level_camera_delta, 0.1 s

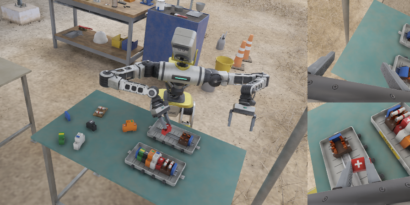R 193 961 1148, 48 77 -42, -66 0 -75, 29. L 587 881 1096, -13 77 -63, -98 0 20, 110. Base. Camera 1067, 7 58 81, 99 -12 0

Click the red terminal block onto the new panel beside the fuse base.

R546509510500485500490 L500500500 B500500500
